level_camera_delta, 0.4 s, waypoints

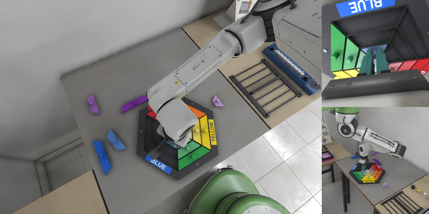R 40 575 125, 0 100 0, -86 0 51, 12. Base. Head -45 66. Camera 607, 0 91 41, 100 0 0

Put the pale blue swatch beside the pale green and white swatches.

R500501500500500500513 B500500500
